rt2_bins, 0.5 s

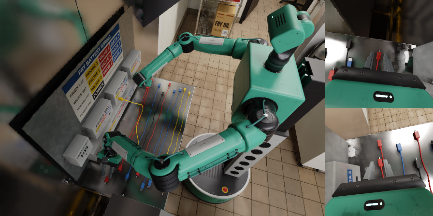R 686 -193 57, 0 -62 -79, -100 1 -1, 28. L 673 490 58, 2 61 -79, 100 -4 0, 28. Base. Camera 365 726 1043, 12 -60 -79, -96 -27 5

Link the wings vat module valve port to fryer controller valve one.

0 128 125 117 129 128 137 196 129 130 116 128 129 127 191 128 128 128
